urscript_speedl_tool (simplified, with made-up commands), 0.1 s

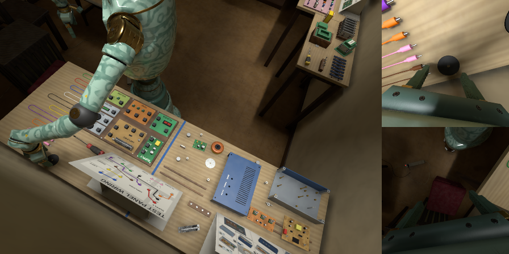R -626 904 1081, 0 100 -1, 19 -1 -98, 110. L -596 995 300, -6 100 -3, 51 0 -86, 76. Base. Camera 1034, 9 89 44, 100 -10 0

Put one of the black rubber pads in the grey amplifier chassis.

right: speedl(in_tool([0.000, 0.000, 0.000, 0.00, 0.00, 0.00]), a=5)
right: rq_move(0)
left: speedl(in_tool([-0.002, 0.009, 0.001, 0.00, -0.03, -0.08]), a=5)
left: rq_move(79)
set_base([0.000, 0.000, 0.00])
